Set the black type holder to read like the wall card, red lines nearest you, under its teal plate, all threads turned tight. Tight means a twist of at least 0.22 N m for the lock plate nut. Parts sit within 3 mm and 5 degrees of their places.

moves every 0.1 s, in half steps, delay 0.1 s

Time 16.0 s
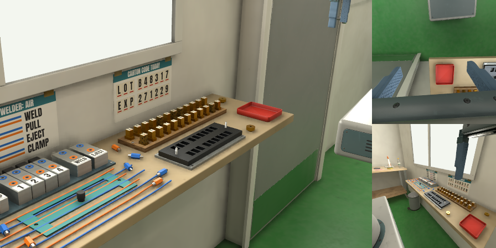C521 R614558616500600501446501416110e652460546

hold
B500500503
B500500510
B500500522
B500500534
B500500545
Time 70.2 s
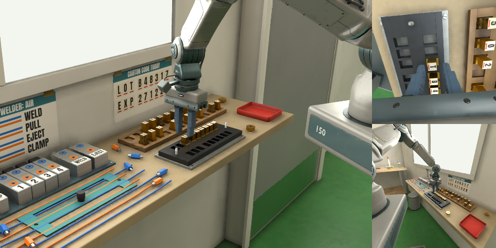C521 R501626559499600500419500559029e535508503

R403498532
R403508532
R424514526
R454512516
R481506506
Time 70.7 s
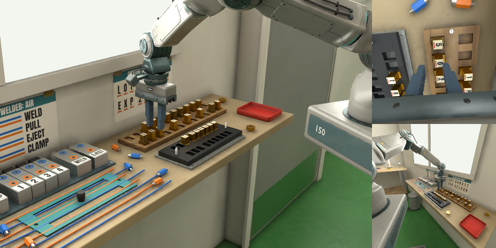C521 R480627566500600499419500559029e529520508

hold
hold
R500518500
R498536500
R498538500502500500500
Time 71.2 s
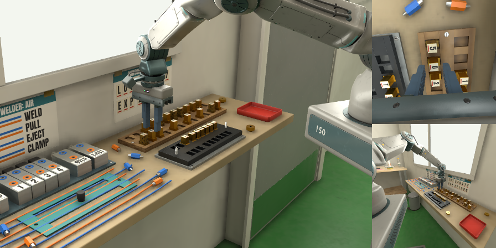C521 R479629566500600499419500559029e528522510

R498524500
R502512500
hold
R500500500
R500498498500500500471
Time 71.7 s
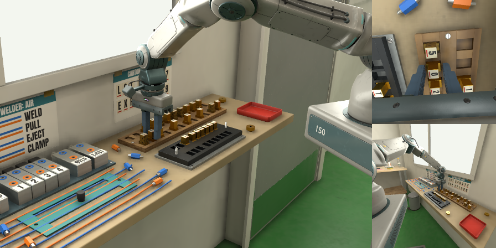C521 R479634567500600500419500559029e527526510

hold
R500500500
hold
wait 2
R500468500
R504438499
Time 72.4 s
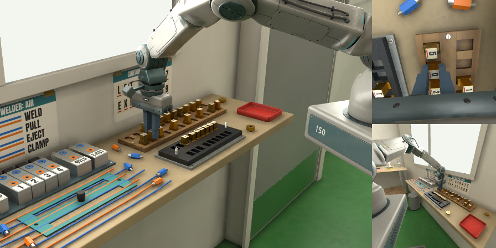C521 R479634566500600500419500558015e527526510

R524434487
R551456471e527446464
R574480454e533446452
R589496447e535448454
R578508453e530460465
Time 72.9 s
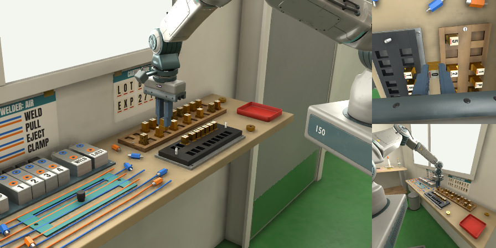C521 R490622560499600501419499558015e533513503

R554510466e520476478
R525506485e508490490
R509502494e502498498
hold
hold
R500518500498500500500
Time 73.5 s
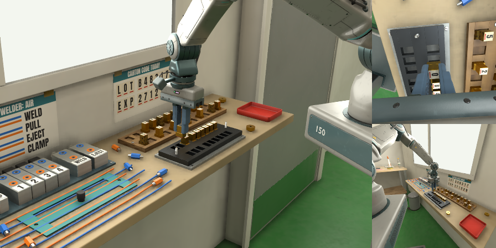C521 R499624554500600500419500558015e537507498

R500536500
R500542500
R500534498
R500526500
R500520502
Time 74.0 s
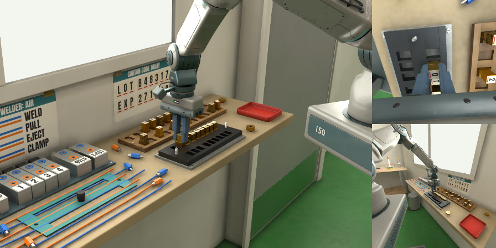C521 R499631554500600499419500558015e534511500

hold
R500504500
hold
R500500500
R500500500500500500514
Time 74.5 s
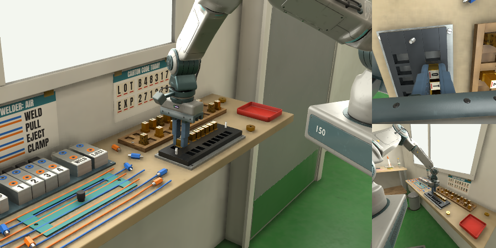C521 R499634554500600499419500559015e533513501

hold
hold
R500500500
R500496500
R500472500
R501448504
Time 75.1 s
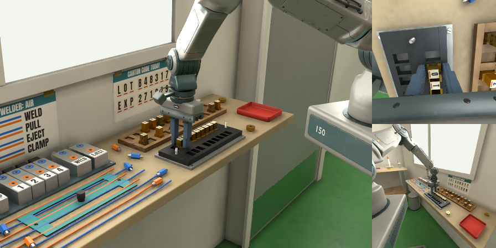C521 R499633554500600499419500559029e533513501

R504448528
R506466560e500492529
R509486594
R511496612
R513500622
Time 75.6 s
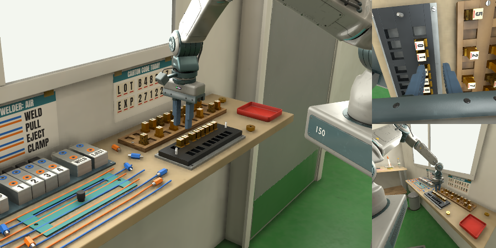C521 R501624568500600500419500559029e535509506

R511500624
R511500622
R511500622
R511500622e493536585
R513500624e497540586
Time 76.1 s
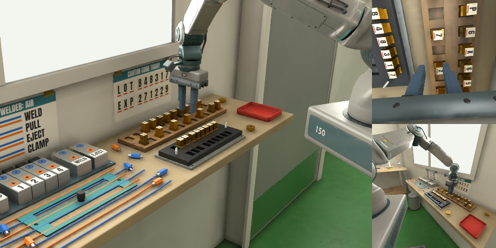C521 R504624599500600499419500559029e531515529

R511504624
R512508620502500502500
R509512594
R505512562
R502508530
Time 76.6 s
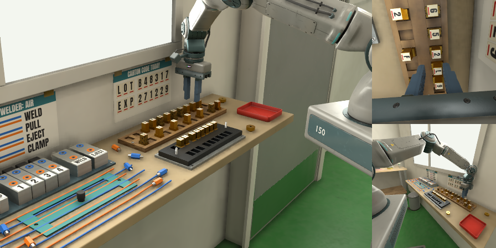C521 R507626627500600500419500558029e533525552

hold
hold
hold
R502520500
R504536499
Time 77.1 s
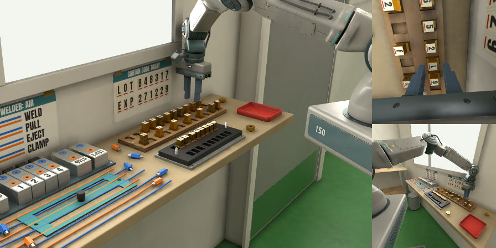C521 R508627630499600500419499558029e533527555

R504538499
R500524500
R500512500
R500504500
R500500500
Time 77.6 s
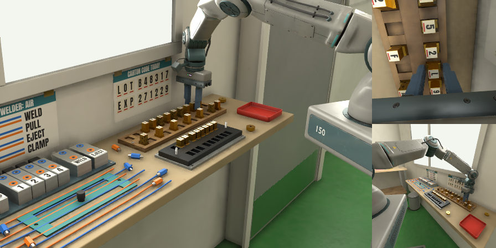C521 R508634630499600500419499558029e533531556

R500500500500500500471
hold
hold
hold
hold
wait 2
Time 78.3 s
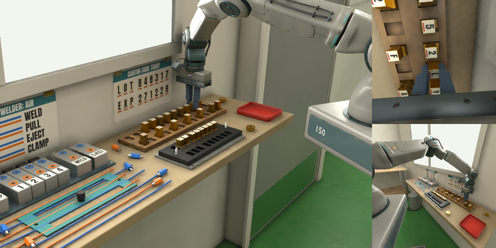C521 R508634630499600500419499558015e533531556

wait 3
R500466498
R501436494
R496432468e498454460
R493456436
R486478401
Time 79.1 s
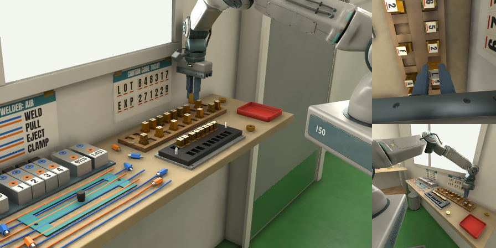C521 R508625628499600500419499559015e533525553

R484492381
R484500371
R483500369
R483500369e502472402
R484500371e506478401
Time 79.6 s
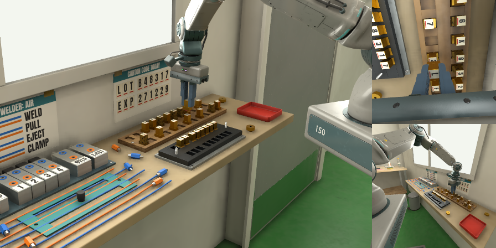C521 R503622598499600500419499558015e532514530

R482500371
R482500371
R484502371
R484506375
R486508401
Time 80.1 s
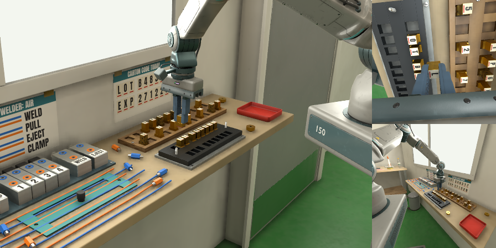C521 R499622565499600500419499558015e535508505

R490508433
R496506468498500498500
hold
R500500500
hold
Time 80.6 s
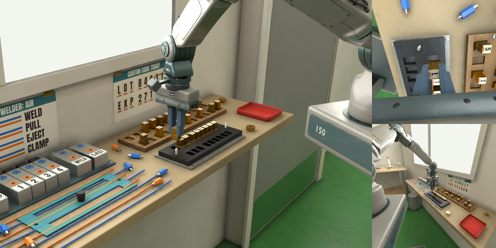C521 R496624549500600500419500558015e537508496

R500502500
R500518500
R500536500500500502500
R500542502
R500534502e487524505
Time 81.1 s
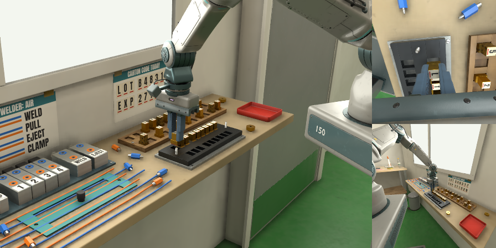C521 R496629549499600500419500558015e536510497

R500526500e488522502
R500520500e492516502
R498510502e495508503
R500504500e498504502
Re498502500
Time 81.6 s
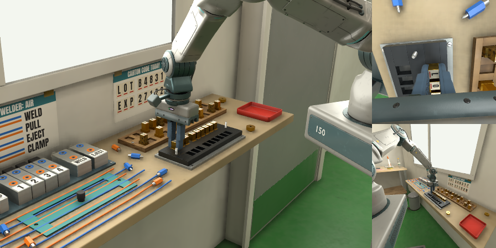C521 R496634549499600500419499558015e534514497

hold
hold
R500502500500500500514
hold
hold
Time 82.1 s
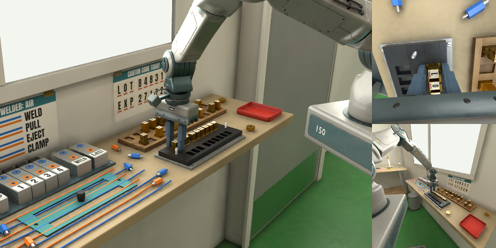C521 R496634550499600500419499558029e533514497

hold
R502498500
R502474500
R501448504
R504446528
R510466559
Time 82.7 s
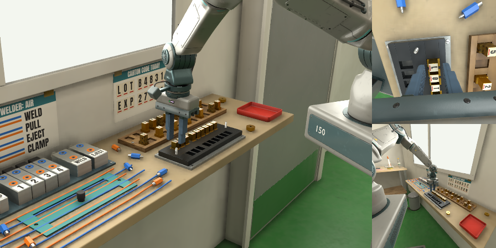C521 R496627550499600500419499558029e535510497

R517484592
R521494612
R523498620e482518579
R521500620
R521500620
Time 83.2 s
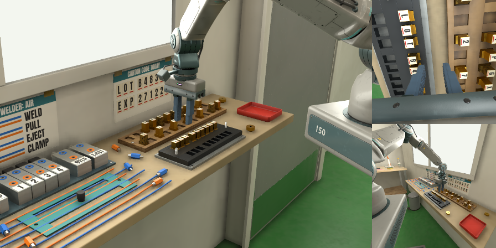C521 R501624576499600500419500558029e533510512

R523500620
R523500620
R521500620
R521500620
R521500622502500500500e504538587
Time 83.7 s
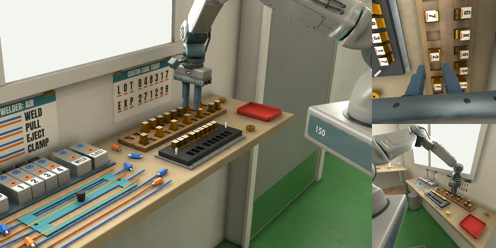C521 R507624606499600499419500558029e532516534

R523504620e508544588
R522508616e512548587
R517512592
R511512565
R504510530
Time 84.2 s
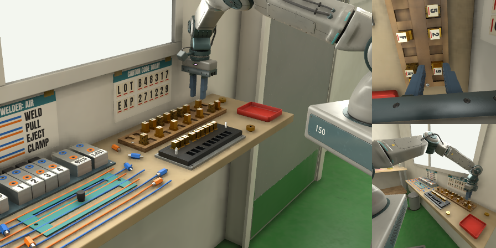C521 R513626634500600500419500558029e534527557

hold
hold
hold
hold
R500518500
R502534500
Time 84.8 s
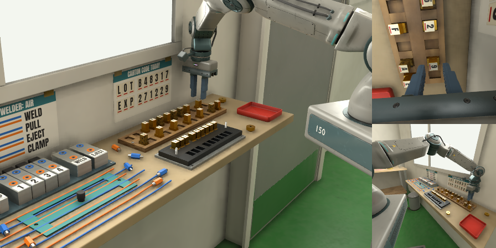C521 R513627636500600500419500558029e535529560

R502538502
R500526502
R500512500
R500504498
hold
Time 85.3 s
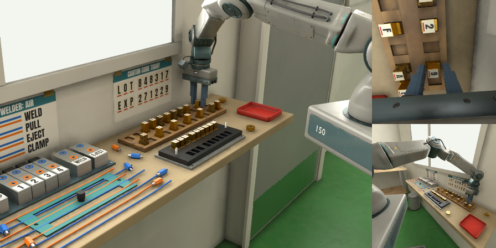C521 R513634637500600500419500558029e535533562

R500500498500500500471
hold
R500500500
hold
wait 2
R500466500
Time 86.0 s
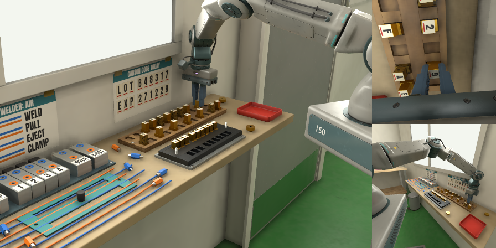C521 R513634636500600500419500558015e535533561

R501438496
R511432473
R521456445
R530476418e494442430
R539492400
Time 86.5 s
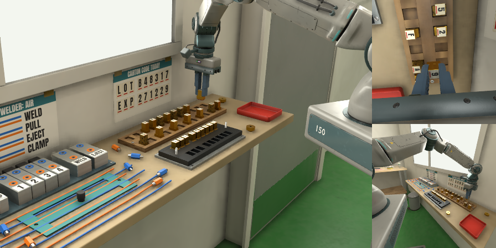C521 R516622629499600500419499558015e535522555

R543500389
R542500387
R541500390
R543500389e516452429
R543502391
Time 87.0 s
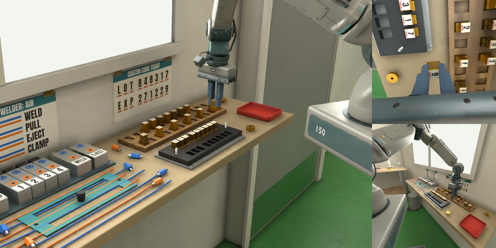C521 R526622601499600501419499558015e536507536

R539506394
R532508416
R523508442
R512506471
hold
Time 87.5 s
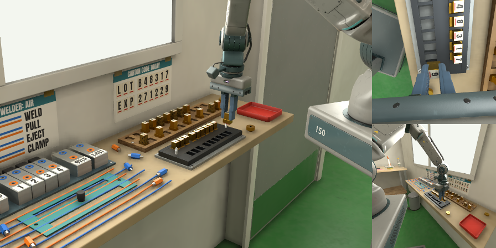C521 R534624580500600501419499558015e541498523

hold
hold
hold
R500518500
R500534500
R500540500
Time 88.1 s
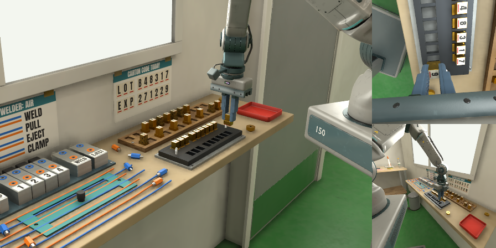C521 R534625580499600500419499559015e541498523

R500534502
R502526500
R500520500
R500510500
R500504500
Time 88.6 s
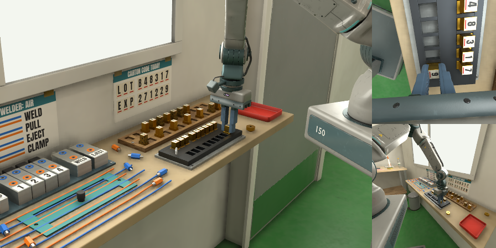C521 R534633580500600500419500559015e538503527

hold
hold
R500500500498500500514
hold
hold
hold
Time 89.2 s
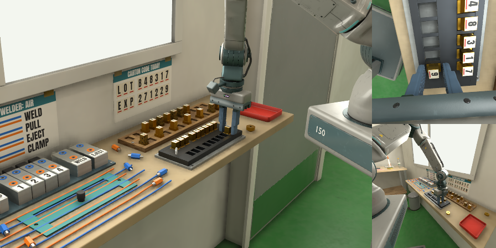C521 R534634580499600499419500559029e537503528

R500496500
R500472500
R497448505e515472474
R482450524
R463468550
R443486579
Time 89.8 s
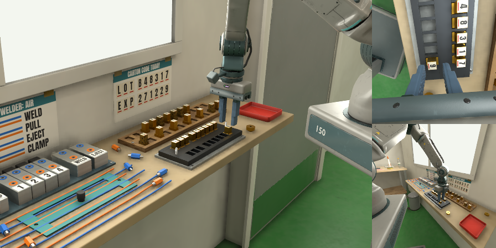C521 R533626581499600500419500558029e539500525

R430494596
R425500603502500500500
R423502604e473568557
R423504604e476574562
R427508601
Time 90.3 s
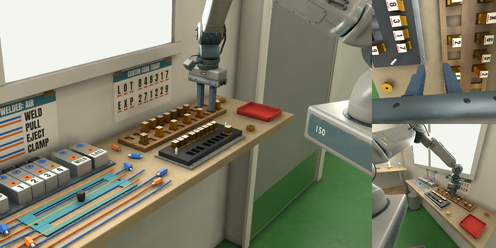C521 R516624605500600500419500558029e533513536

R441512582
R460514555
R479508525
R491504508
hold
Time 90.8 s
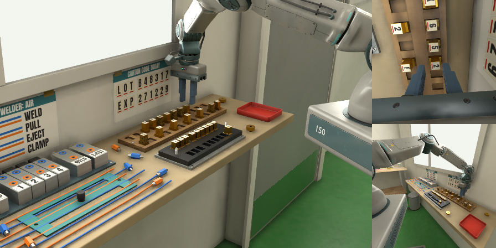C521 R503627622500600500419500558029e531527549

hold
R500518502
R500536502
R500540502
R498526500
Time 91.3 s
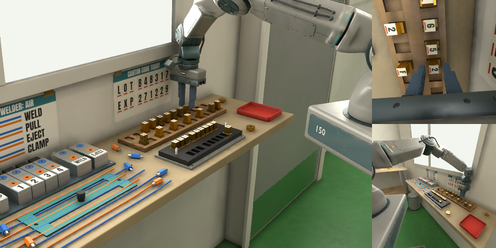C521 R503632623500600500419500559029e531529550

R500512498
hold
hold
R500498500500500500471
hold
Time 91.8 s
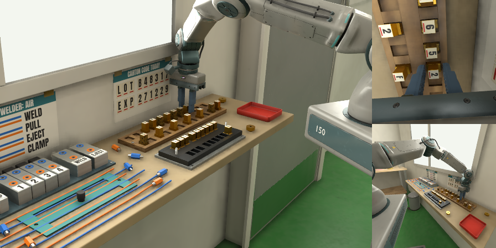C521 R503634623500600500419500558029e531531551

hold
R500500500
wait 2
R500466500
R503436495
R517432472e506444460
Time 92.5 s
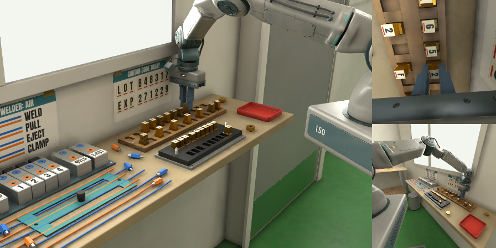C521 R503630623500600500419500558015e531530551

R533456442
R550478414
R564490395
R570498385
R570502384e523438424
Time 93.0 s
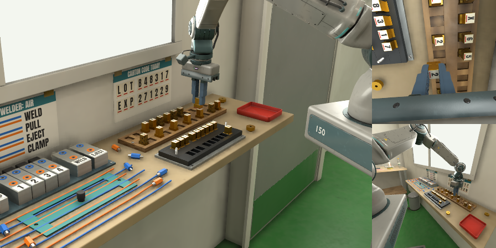C521 R514622604499600500419499558015e533513536

R570504384e526446427
R567506388
R553506411
R537508441
R518506470
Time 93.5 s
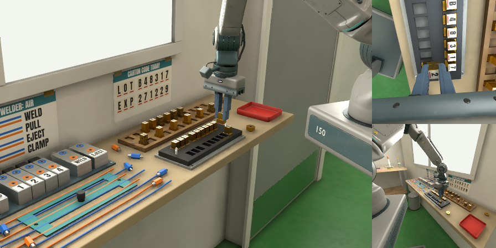C521 R530623578499600500419499558015e540499520

hold
hold
hold
hold
R500520500
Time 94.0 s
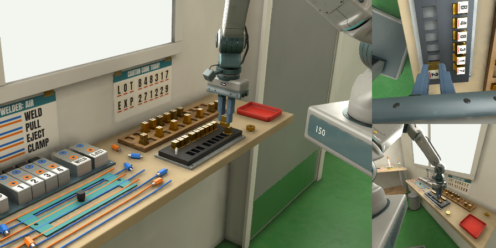C521 R531624575500600500419500558015e541497518

R498538500498500500500
R498544500
R498534500
R502526500
R500520500
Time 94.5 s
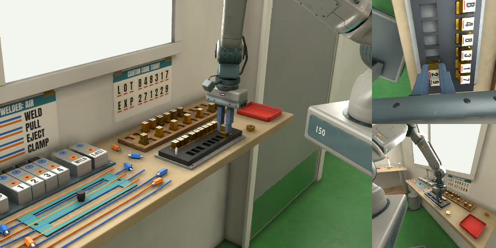C521 R531632575499600499419500559015e538502522

R500512502
hold
hold
R500502500500500500514
hold
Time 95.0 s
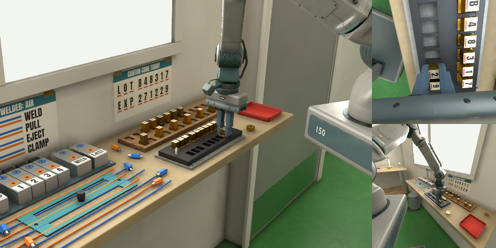C521 R531634575499600499419500559015e537504524

hold
hold
R500486500
R500460500
R490446510
R469456529
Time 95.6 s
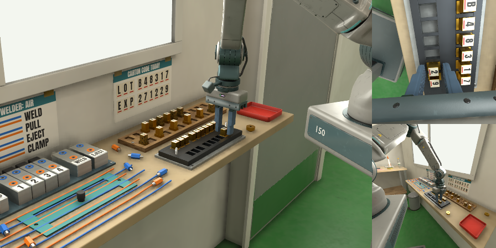C521 R531631575499600499419500559029e538501522

R445476552e484522503
R427492570502500500500e469546519
R416500580e466558532
R413506583e466564544
R423512573
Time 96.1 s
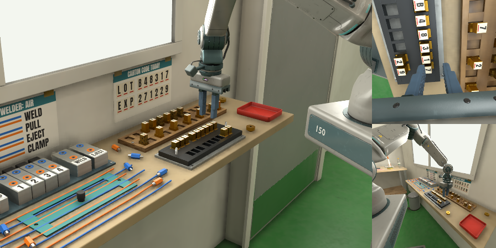C521 R517624589500600500419500558029e535507525

R442514555
R466512532
R486506513
hold
hold
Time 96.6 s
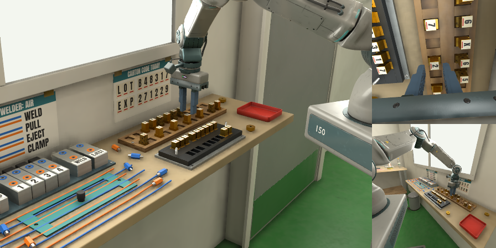C521 R504627601500600500419500558029e530518533

R498518500
R496534501
R498538500
R500526500
R500512500
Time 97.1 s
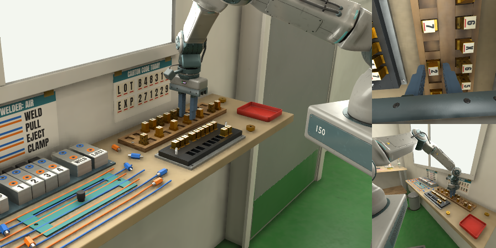C521 R504632601500600500419500558029e529521534

R500504500
hold
R500500500500500500471
hold
hold
